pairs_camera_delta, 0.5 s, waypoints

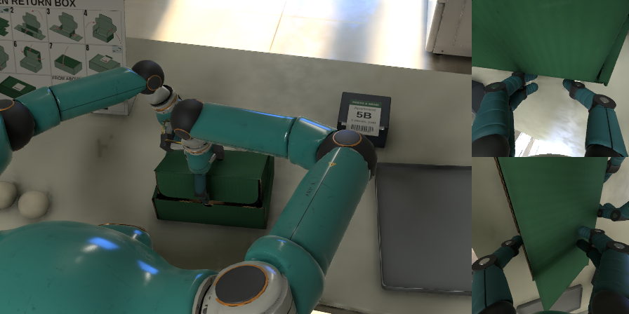R -56 41 1239, 11 47 88, 17 -88 45, 86, tips 0 -52 145, 12 50 146, -12 50 146. L -90 -28 1368, 41 59 69, -89 8 46, 39, tips 0 29 145, 12 -28 146, -12 -27 147. Base. Camera 1061, -6 -66 -75

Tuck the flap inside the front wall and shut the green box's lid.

R: position x=+1 y=+3 z=+7 rotation rx=-5.5 ry=-0.7 rz=+1.0 grip=-15 thumb thumb_x=+0 thumb_y=+7 thumb_z=+0 index index_x=+0 index_y=-2 index_z=+1 middle middle_x=+0 middle_y=-2 middle_z=+1 | L: position x=+0 y=+1 z=+0 rotation rx=+0.0 ry=+0.2 rz=+0.2 grip=+1 thumb thumb_x=+0 thumb_y=+0 thumb_z=+0 index index_x=+0 index_y=-2 index_z=+0 middle middle_x=+0 middle_y=+0 middle_z=+0 | base forward=+0 left=+0 turn_left=+0.0
